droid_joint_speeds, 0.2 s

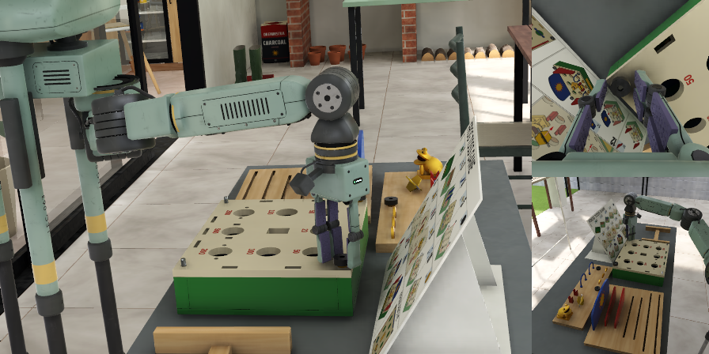R joints 71 105 -89 64 -77 97 124, 724 -392 104, 0 -1 -100, -77 64 -1, 38. Torso joints 564. Base. Camera 876 -1640 611, -20 94 -29, 98 18 -7

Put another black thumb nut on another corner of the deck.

[-0.04, 0.10, 0.06, -0.10, 0.05, 0.12, -0.21, 0.65, 0.000, 0.000, 0.000, 0.00]
